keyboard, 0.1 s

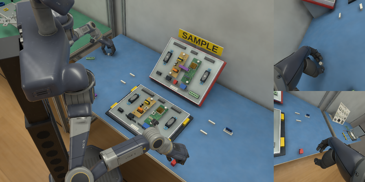R 178 1025 552, 0 100 0, 99 0 14, 28, tips 15 25 124, 24 68 125, 6 69 125, -10 41 66, -21 39 59. L -197 1163 1467, 0 100 0, -100 0 3, 24, tips 15 -27 124, 24 -67 125, 6 -66 125, -10 -40 67, -21 -40 59. Base. Camera 1978, 1 73 68, 100 -1 0

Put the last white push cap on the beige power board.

L> x7 thumb 0 -1 1 index 0 1 1 middle 0 1 0
